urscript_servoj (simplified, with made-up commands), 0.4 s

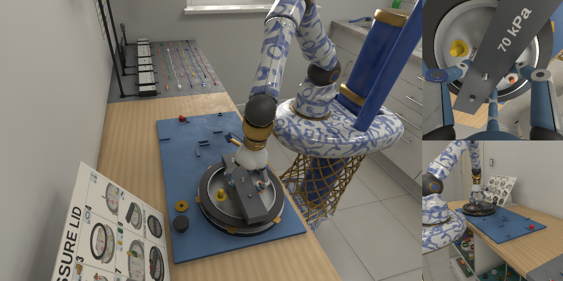R joints -11 38 34 102 -28 48 -121, 441 279 87, 0 1 -100, -100 2 0, 64, tips 0 -48 147, 32 18 146, -30 19 146. Torso joints 525. Base. Camera 675 701 639, -20 -74 -64, -97 25 3
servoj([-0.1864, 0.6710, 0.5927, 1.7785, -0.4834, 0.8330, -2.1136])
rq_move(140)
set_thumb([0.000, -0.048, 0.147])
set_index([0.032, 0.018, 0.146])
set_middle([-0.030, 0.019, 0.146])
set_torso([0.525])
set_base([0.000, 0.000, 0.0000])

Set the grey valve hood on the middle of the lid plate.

servoj([-0.1899, 0.6782, 0.5857, 1.7848, -0.4916, 0.8195, -2.1071])
rq_move(167)
set_thumb([0.000, -0.038, 0.146])
set_index([0.031, 0.014, 0.146])
set_middle([-0.027, 0.013, 0.145])
